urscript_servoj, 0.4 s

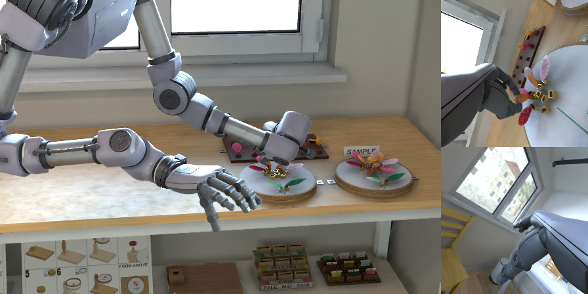R joints -32 2 134 137 29 -134, 406 -235 252, 67 -20 -71, 67 -25 70, 96, tips 15 -12 123, 26 105 124, 5 106 125, -16 106 122, -40 102 103. L joints 12 2 60 -45 -103 84, 347 420 74, -53 15 -83, 2 -98 -19, 7, tips 14 -31 124, 22 -62 125, 5 -45 63, -12 -42 56, -28 -40 51. Torso joints 652. Base. Camera 668 -1424 930, -22 89 -41, 97 25 2
servoj([-0.5562, 0.0418, 2.3368, 2.3938, 0.4977, -2.3380]) # right
rq_move(0) # right
set_thumb([0.015, -0.012, 0.123]) # right
set_index([0.026, 0.105, 0.124]) # right
set_middle([0.005, 0.106, 0.125]) # right
set_ring([-0.016, 0.106, 0.122]) # right
set_little([-0.040, 0.102, 0.103]) # right
servoj([0.2118, 0.0398, 1.0444, -0.7930, -1.8047, 1.4726]) # left
rq_move(236) # left
set_thumb([0.014, -0.031, 0.124]) # left
set_index([0.022, -0.062, 0.125]) # left
set_middle([0.005, -0.045, 0.063]) # left
set_ring([-0.012, -0.042, 0.056]) # left
set_little([-0.028, -0.040, 0.051]) # left
set_torso([0.652])
set_base([0.000, 0.000, 0.0000])

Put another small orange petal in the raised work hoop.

servoj([-0.5550, 0.0424, 2.3365, 2.3945, 0.4983, -2.3384]) # right
servoj([0.2292, 0.0388, 1.0026, -0.7949, -1.8031, 1.4782]) # left
rq_move(255) # left
set_thumb([0.017, -0.042, 0.121]) # left
set_index([0.021, -0.051, 0.122]) # left
set_little([-0.027, -0.040, 0.051]) # left
